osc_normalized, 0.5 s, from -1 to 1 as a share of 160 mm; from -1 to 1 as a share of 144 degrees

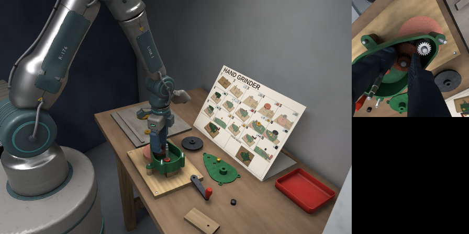R 438 -96 85, 1 0 -100, 97 26 1, 28. Base. Camera -213 -674 759, 66 52 -54, 62 -78 1

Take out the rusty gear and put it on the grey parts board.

[-0.004, 0.003, 0.002, 0.000, 0.000, 0.000, 0.78, 0.000, 0.000, 0.000]
